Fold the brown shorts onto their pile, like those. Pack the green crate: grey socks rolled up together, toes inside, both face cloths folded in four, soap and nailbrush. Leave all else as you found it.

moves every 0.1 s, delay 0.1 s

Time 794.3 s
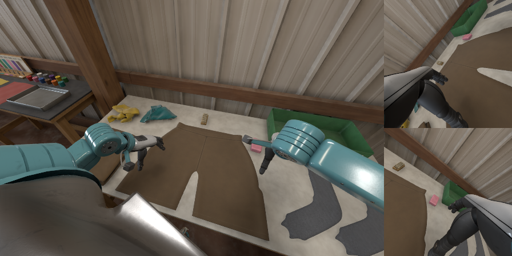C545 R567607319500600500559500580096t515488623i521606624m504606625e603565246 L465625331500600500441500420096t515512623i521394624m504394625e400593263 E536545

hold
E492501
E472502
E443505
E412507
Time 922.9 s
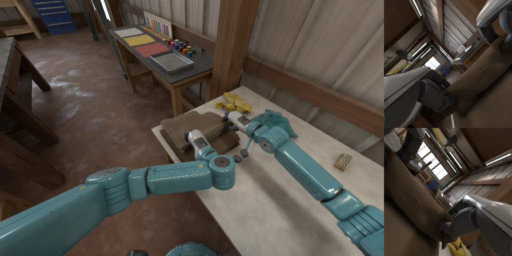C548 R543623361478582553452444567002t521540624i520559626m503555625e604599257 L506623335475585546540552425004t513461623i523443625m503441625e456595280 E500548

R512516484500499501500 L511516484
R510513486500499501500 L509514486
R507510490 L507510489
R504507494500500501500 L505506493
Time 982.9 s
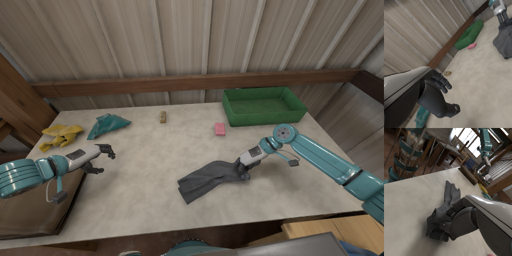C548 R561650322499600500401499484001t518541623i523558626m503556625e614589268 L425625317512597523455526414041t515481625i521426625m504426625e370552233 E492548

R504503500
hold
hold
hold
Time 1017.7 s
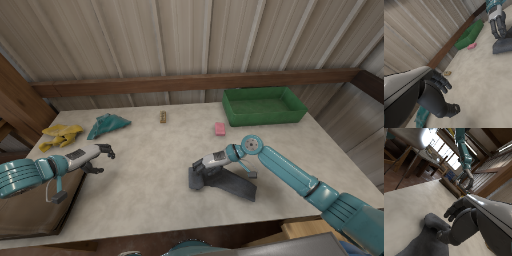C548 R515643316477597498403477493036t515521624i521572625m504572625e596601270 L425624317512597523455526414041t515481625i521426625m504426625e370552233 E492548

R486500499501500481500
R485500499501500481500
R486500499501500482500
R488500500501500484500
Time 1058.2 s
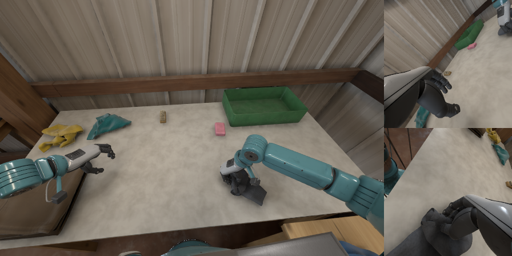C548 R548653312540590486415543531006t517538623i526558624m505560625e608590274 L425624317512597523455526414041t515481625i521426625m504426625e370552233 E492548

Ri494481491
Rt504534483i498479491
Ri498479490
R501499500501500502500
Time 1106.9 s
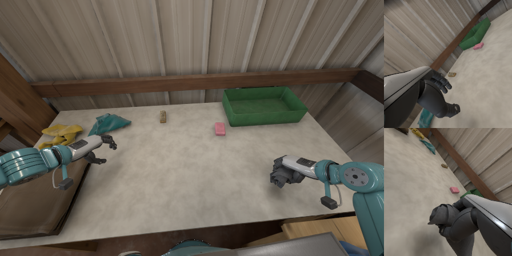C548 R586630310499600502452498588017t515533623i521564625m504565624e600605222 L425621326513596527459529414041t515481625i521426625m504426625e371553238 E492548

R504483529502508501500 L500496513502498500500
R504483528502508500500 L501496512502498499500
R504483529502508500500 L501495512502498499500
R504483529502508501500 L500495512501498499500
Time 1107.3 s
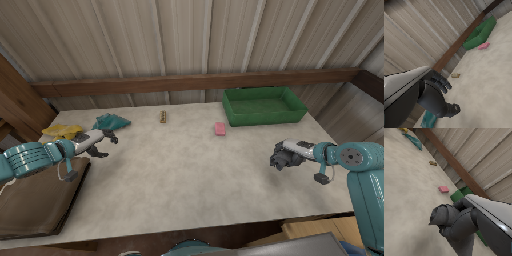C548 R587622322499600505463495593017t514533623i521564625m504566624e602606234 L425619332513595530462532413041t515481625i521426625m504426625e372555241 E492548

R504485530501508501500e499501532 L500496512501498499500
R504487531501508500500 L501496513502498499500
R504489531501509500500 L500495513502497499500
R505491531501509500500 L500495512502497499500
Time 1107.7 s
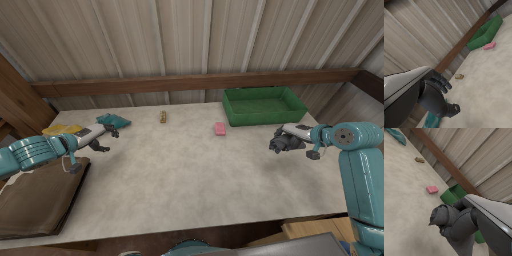C548 R589617335499600506474494596016t514533623i521564625m504566624e601605248 L426617337513594532466534413041t515481625i521426625m504426625e373556244 E492548

R506493532501509500500 L500496512502497500500
R506495533501510500500 L500496513503498500500
R506497533501510500500t503509498 L500496513503498499500
R506498533501510500500 L500495513502497499500
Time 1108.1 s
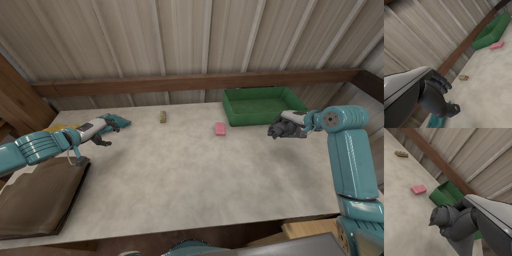C548 R592615349499600507488493599016t513533623i521564625m504566624e600603260 L426615343513593536469538413041t515481625i521426625m504426625e374558246 E492548

R506498533501509500500 L500496513502497499500
R506497533501509500500 L501495513502498499500
R506497532501510500500t503507498i500494499m500497500 L500496512502498500500
R506498530501509500500t503506498i500495499 L500496512502497500500
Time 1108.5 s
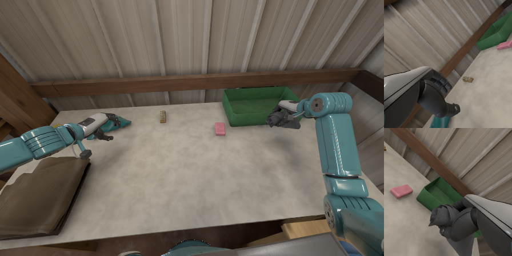C548 R595614363500600508502492600017t513533623i521564625m504566625e597600271 L426613348512592538472540413041t515481625i521426625m504426625e376559249 E492548

R505499525501507499500t502506499m500498500 L500497510502497499500
R503499518501505499500t502504499i499496499 L500498507
R501499511501504500500t502503500i499498500 L500498504
R501499505t502503500m500499500
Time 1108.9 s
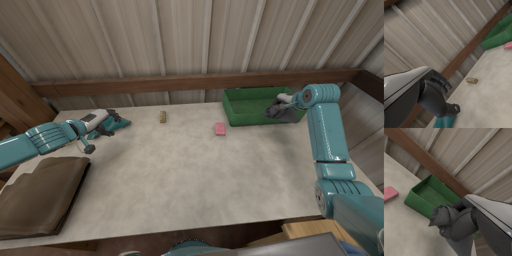C548 R596613371501600508510492599018t513532624i521564625m504565625e594598278 L426612351512591540475542413041t515481625i521426625m504426625e377561251 E492548

Rt502502500
hold
hold
Ri500498499
Rt501502500
hold
Ri500498500
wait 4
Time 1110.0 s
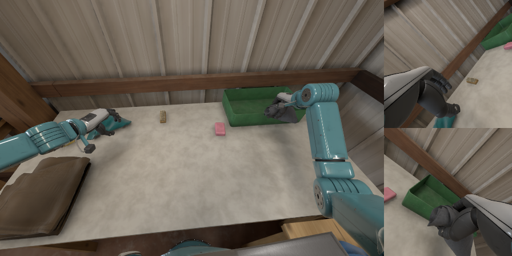C548 R596613371501600509510491599020t514530625i521565626m504565626e594598278 L426612352512591540475542413041t515481625i521426625m504426625e377561251 E492548

Rt501505499i500497500m500498500
Rt502509498i500494499m500497499
Rt502513496i500491497m500495498
Rt502515496i500490497m500494498
Rt502514496
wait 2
Ri499491497
B500499501
B501498503
B501496505
B502495507
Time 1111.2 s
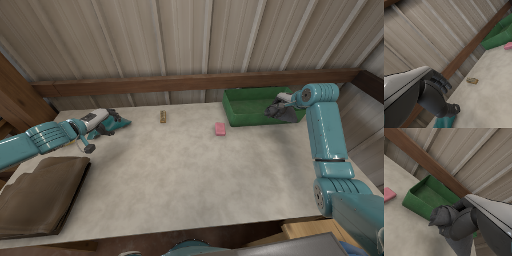C548 R596613371501600509510491599015t514533624i521562625m504563625e594598278 L426612352512591540475542413041t515481625i521426625m504426625e377561251 E492548

B502494508
B503493510
B503492511
B503491512
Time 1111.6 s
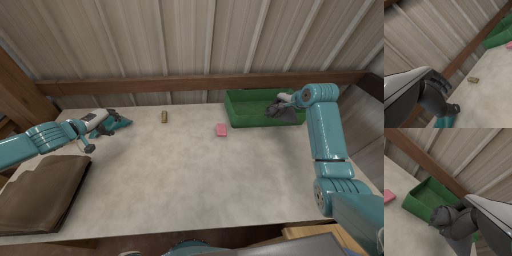C548 R596613371501600509510491599015t514533624i521562625m504563625e594598279 L426612352512591540475542413041t515481625i521426625m504426625e377561251 E492548

B503490513
B504490514
B504491513
B504491512
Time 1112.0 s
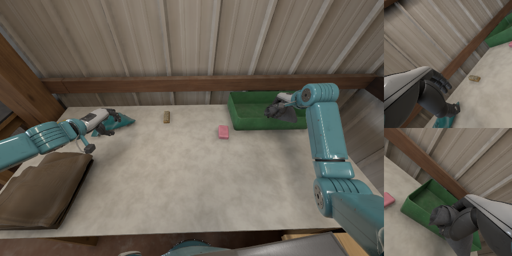C548 R596613371501600509510491599015t514533624i521562625m504563625e594598279 L426612352512591540475542413041t515481625i521426625m504426625e377561251 E492548

B503492512
Rt502514496 B503492511
B502493509
B502494508
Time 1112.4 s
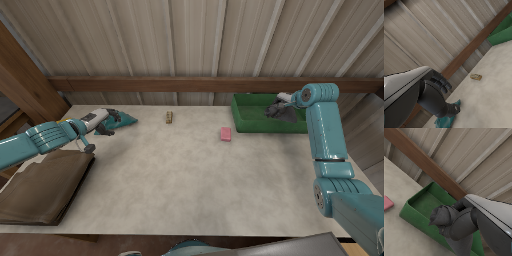C548 R596613371501600509510491599015t514533624i521562625m504563625e594598278 L426612352512591540475542413041t515481625i521426625m504426625e377561251 E492548

B501496506
B501498504
hold
B501499502
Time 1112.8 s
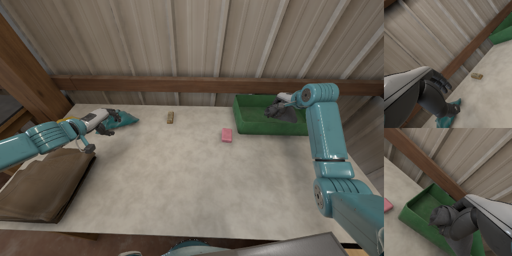C548 R596613371501600509511491599015t514533624i521562625m504563625e594598278 L426612352512591540475542413041t515481625i521426625m504426625e377561251 E492548

B501497503
B501495506
B502493509
B503492511
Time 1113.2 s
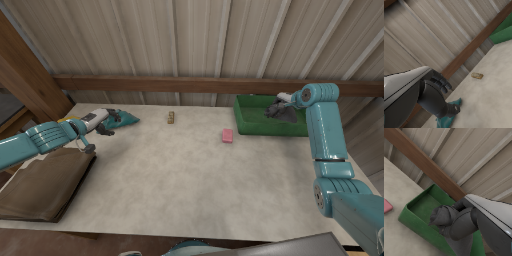C548 R596613371501600509511491599015t514533624i521562625m504563625e594598279 L426612352512591540475542413041t515481625i521426625m504426625e377561251 E492548

B504491512
B503491512
B503492512
B503493510
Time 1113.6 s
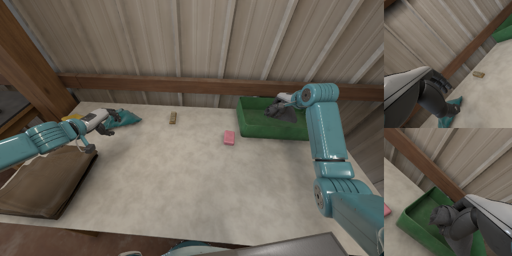C548 R596613371501600509511491599015t515533624i521562625m504563625e594598278 L426612351512591540475542413041t515481625i521426625m504426625e377561250 E492548

B502494508
B501496505
hold
hold
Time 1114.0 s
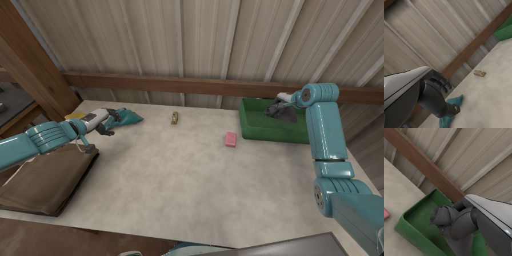C548 R596613371501600509511491599015t515533624i521562625m504563625e594598278 L426612351512591540475542413041t515481625i521426625m504426625e377561251 E492548

hold
hold
R500500500
hold
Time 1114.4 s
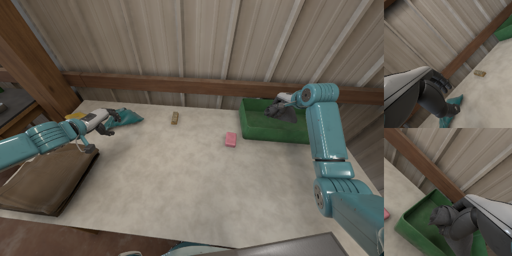C548 R596613371501600509511491599015t515533624i521562625m504563625e594598278 L426612352512591540475542413041t515481625i521426625m504426625e377561251 E492548

hold
R504500501
R510500502500501500500
R519501505
R526502507500502500500
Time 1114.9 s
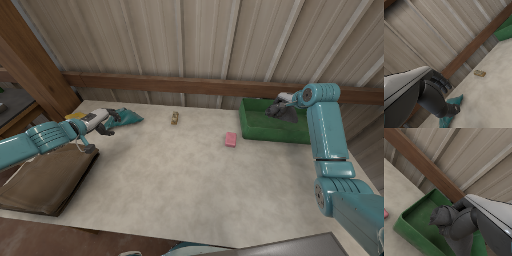C548 R599613372501600509511491599015t515533624i521562625m504563625e595596279 L426612352512591540475542413041t515481625i521426625m504426625e377561251 E492548

R533502509499503500500
R538502510499503500500
R540502511500503500500
R540502510500503500500
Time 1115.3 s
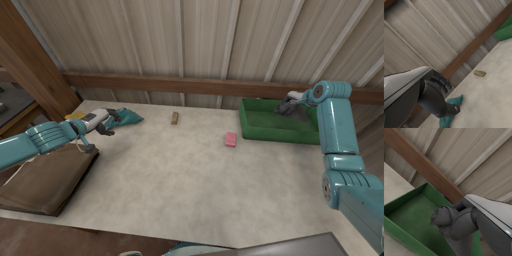C548 R613614376501600507515492599015t515533624i521562625m504563625e600591282 L426612352512591540475542413041t515481625i521426625m504426625e377561251 E492548

R539502510500503500500
R538502510500503500500
R535502509500503499500
R530501508500503499500
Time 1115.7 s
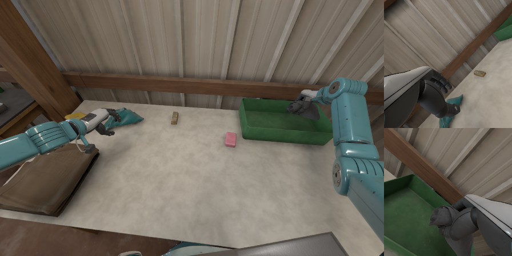C548 R629615380501600507519493598015t514533624i521562625m504563625e604583287 L426612352512591540475542413041t515481625i521426625m504426625e377561251 E492548

R522500506
R514500504500501500500
hold
hold
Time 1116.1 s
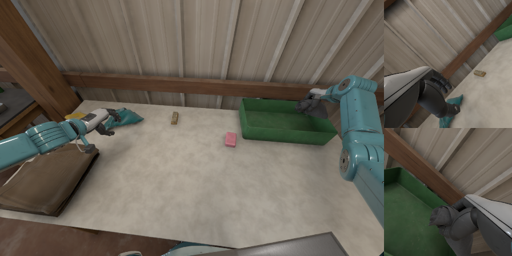C548 R638615382501600507521493597015t514533624i521562625m504563625e605577290 L426612352512591540475542413041t515481625i521426625m504426625e377561251 E492548

hold
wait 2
R500500500
L500499500
R500499500e501505501 Le498502500
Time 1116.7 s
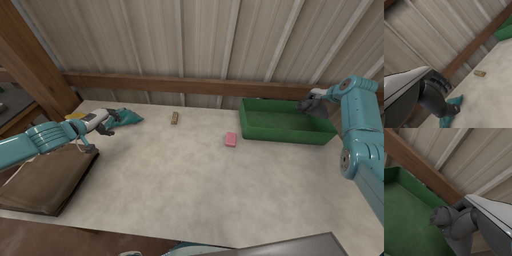C548 R638615382501600507521493597015t514533624i521562625m504563625e605577290 L426612352512591540475542413041t515481625i521426625m504426625e377560251 E492548

Re501509501 Le497504500
Re502512502 Le496506500
Re503512502 Le496506500
Re503514502 L500499500e496508500
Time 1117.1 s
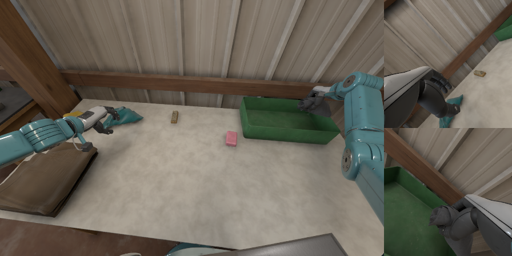C548 R638611381501600507521493597015t514533624i521562625m504563625e606577289 L426607350512591540475542413041t515481625i521426625m504426625e376558250 E492548

R500499500e504515503 Le495509500
Re504517504 Le495510500
Re504518504 Le495511500
Re504517505 Le495511500
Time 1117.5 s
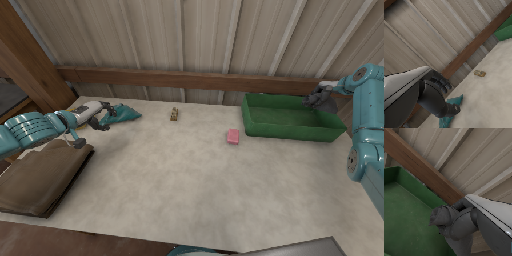C548 R638602378501600507521493597015t514533624i521562625m504563625e608576288 L426599348512591540475542413041t515481625i521426625m504426625e374554247 E492548

R500498500e504516505 Le495511500
R500499500e504516506 Le496512500
Re504516506 Le496513501
Re504516506 Le496514501
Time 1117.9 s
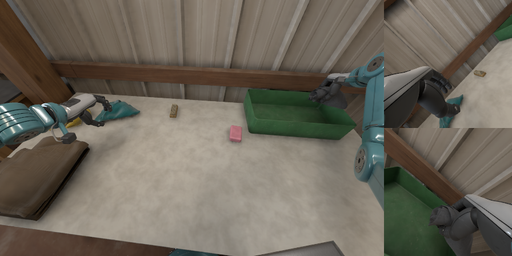C548 R639593375501600507522493597015t514533624i521562625m504563625e610574287 L427589344512591540475542413041t515481625i521426625m504426625e373550244 E492548

Re503516507 Le496514501
Re503515507 Le496514501
Re503514507 Le497514501
R500500500e503512506 Le497512501
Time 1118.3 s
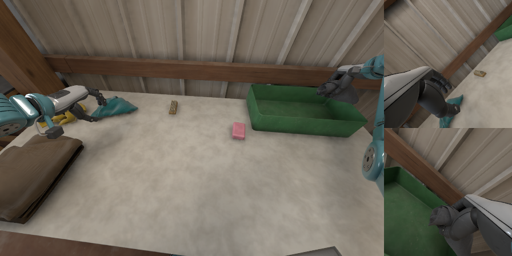C548 R639584371502600507521493597015t514533624i521562625m504563625e612571286 L427580341512591540475542413041t515481625i521426625m504426625e372547241 E492548

R500501500e502510506 L500501500e498510502
Re502508505 Le498509501
Re502506504 Le499508501
R500501500
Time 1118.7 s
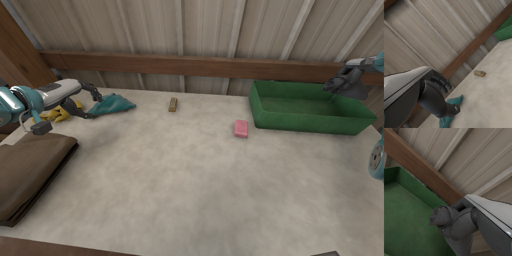C548 R640578369501600507521493597015t514533624i521562625m504563625e613569285 L428574338512591540475542413041t515481625i521426625m504426625e372545239 E492548

hold
R500501500e500502501 Le500502500
hold
hold
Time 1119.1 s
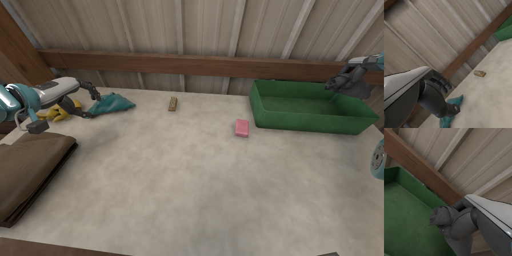C548 R640577368501600507521493597015t514533624i521562625m504563625e613569285 L428573338512591540475542413041t515481625i521426625m504426625e372545239 E492548

hold
hold
hold
hold
hold
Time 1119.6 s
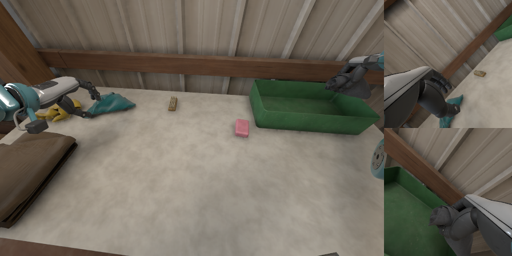C548 R640577368501600507521493597015t514533624i521562625m504563625e613569285 L428573338512591540475542413041t515481625i521426625m504426625e372545239 E492548

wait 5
R502502500
R504505501499500500500
R508509502498500500500
R511513504498500500500
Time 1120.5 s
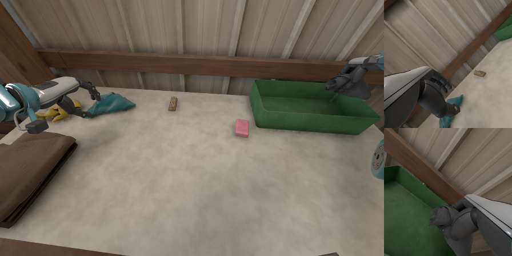C548 R641579369501600506521494598015t514533624i521562625m504563625e613568286 L428573338512591540475542413041t515481625i521426625m504426625e372545239 E492548

R514517504498501500500
R515520504497501501500
R514522504
R510524503499500500500
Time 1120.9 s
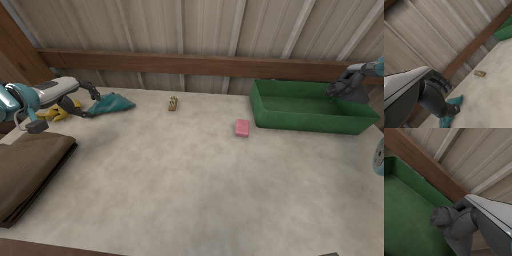C548 R647586370500600502522498597015t514533624i521562625m504563625e613566287 L428573338512591540475542413041t515481625i521426625m504426625e372545239 E492548

R506526502499500500500
R504527501
R502527501
R502527500499500499500
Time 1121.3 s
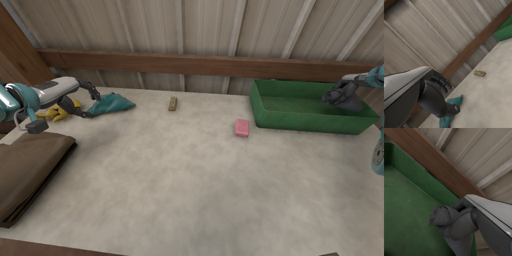C548 R649597371500600501522499598015t514533624i521562625m504563625e612568286 L428573338512591540475542413041t515481625i521426625m504426625e372545239 E492548

R502526500
R502526500
R501524500
R501520501
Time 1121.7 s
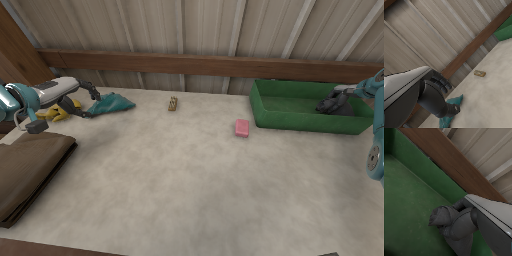C548 R650608371501600500522500598015t514533624i521562625m504563625e611571286 L428573338512591540475542413041t515481625i521426625m504426625e372545239 E492548

R501514501
R501509500
R500504500499500501500
R500501500
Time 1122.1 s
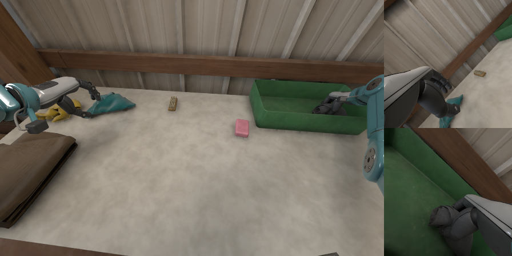C548 R650614371501600500522500598015t514533624i521562625m504563625e611571286 L428573338512591540475542413041t515481625i521426625m504426625e372545239 E492548

R500500500500500500500
hold
hold
hold
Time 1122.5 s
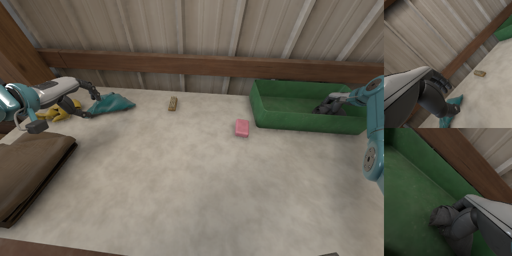C548 R650614371500600500522500598015t514533624i521562625m504563625e611571286 L428573338512591540475542413041t515481625i521426625m504426625e372545239 E492548

hold
R500501500
R500502500
R500504500
R500505500
R500505500
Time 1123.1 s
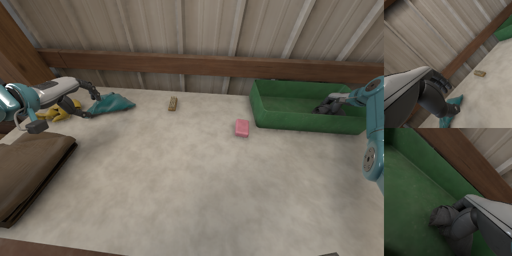C548 R650615371500600500522500598015t514533624i521562625m504563625e611572286 L428573338512591540475542413041t515481625i521426625m504426625e372545239 E492548

R500505500
hold
R499503500
hold
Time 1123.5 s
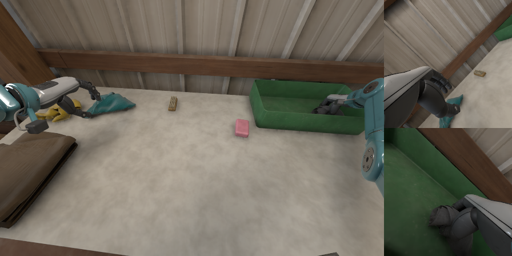C548 R650616371500600500522500598015t514533624i521562625m504563625e610572286 L428573338512591540475542413041t515481625i521426625m504426625e372545239 E492548

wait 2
R500501499t502513496i500492498
R500500499499499501500t502506498i500496499m500498499
R501499499t501499500i500501500m500501500
R501499500t501497500i500502500
R500499500t501495500i500505500m500504500
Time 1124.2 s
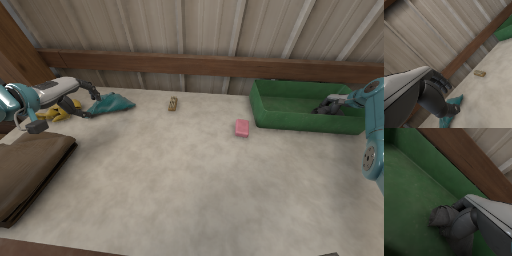C548 R650616371499600499521501598019t514530625i521564626m504564625e611571286 L428574338512591540475542413041t515481625i521426625m504426625e372545239 E492548

R500499500t501495499m500504500
Ri499503499
Rt501497499i499503499m500503500
R500499500t501496500m500503500
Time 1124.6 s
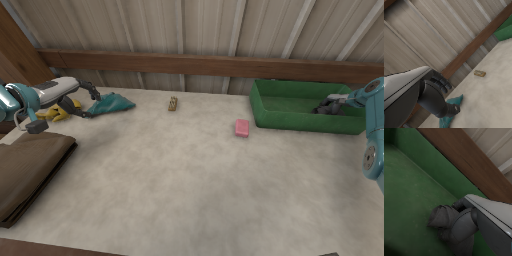C548 R650616371499600499521501598029t515524624i521569625m504569625e611571286 L428573338512591540475542413041t515481625i521426625m504426625e372545239 E492548

Rt501495500i500503500m500503500
R500499500i501503501m500503500
R500499500t500497501i501504501m500504500
R500498500t499498500i500504500m500504500
